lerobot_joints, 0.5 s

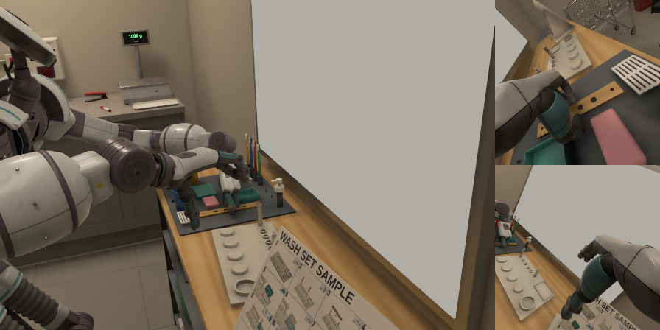R joints 117 102 -83 132 99 -30 -4, 568 -373 349, 39 25 -88, 75 46 47, 119, tips 21 -14 152, 30 130 154, 6 130 155. L joints 67 52 -47 99 90 -69 -52, 665 228 8, 0 0 -100, -12 99 0, 15, tips 25 -33 133, 27 -81 135, 9 -56 79. Torso joints 436. Base. Camera 488 -1261 762, 16 92 -36, 98 -19 -5
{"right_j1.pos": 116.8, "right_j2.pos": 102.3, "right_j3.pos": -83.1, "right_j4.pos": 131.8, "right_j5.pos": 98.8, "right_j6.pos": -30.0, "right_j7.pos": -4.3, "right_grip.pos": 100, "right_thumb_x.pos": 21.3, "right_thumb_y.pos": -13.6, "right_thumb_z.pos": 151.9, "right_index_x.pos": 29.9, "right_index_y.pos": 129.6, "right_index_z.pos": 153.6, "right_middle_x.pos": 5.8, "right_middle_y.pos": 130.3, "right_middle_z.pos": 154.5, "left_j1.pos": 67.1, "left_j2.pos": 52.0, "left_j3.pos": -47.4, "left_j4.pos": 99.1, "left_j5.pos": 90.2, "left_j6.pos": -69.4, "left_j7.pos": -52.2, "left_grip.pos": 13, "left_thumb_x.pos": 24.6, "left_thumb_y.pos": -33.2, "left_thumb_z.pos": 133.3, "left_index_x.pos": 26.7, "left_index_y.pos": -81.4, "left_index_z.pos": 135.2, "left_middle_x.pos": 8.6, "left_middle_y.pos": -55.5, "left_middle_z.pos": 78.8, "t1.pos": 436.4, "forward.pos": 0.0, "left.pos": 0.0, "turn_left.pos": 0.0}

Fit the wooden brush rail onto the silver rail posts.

{"right_j1.pos": 116.8, "right_j2.pos": 102.3, "right_j3.pos": -83.1, "right_j4.pos": 131.7, "right_j5.pos": 98.8, "right_j6.pos": -30.0, "right_j7.pos": -4.4, "right_grip.pos": 100, "right_thumb_x.pos": 21.2, "right_thumb_y.pos": -13.5, "right_thumb_z.pos": 151.9, "right_index_x.pos": 30.0, "right_index_y.pos": 129.5, "right_index_z.pos": 153.6, "right_middle_x.pos": 5.7, "right_middle_y.pos": 130.2, "right_middle_z.pos": 154.5, "left_j1.pos": 69.0, "left_j2.pos": 52.8, "left_j3.pos": -46.0, "left_j4.pos": 101.9, "left_j5.pos": 90.6, "left_j6.pos": -71.0, "left_j7.pos": -47.4, "left_grip.pos": 0, "left_thumb_x.pos": 26.0, "left_thumb_y.pos": -47.1, "left_thumb_z.pos": 127.8, "left_index_x.pos": 28.9, "left_index_y.pos": -66.5, "left_index_z.pos": 128.5, "left_middle_x.pos": 8.7, "left_middle_y.pos": -55.6, "left_middle_z.pos": 78.7, "t1.pos": 436.4, "forward.pos": 0.0, "left.pos": 0.0, "turn_left.pos": 0.0}
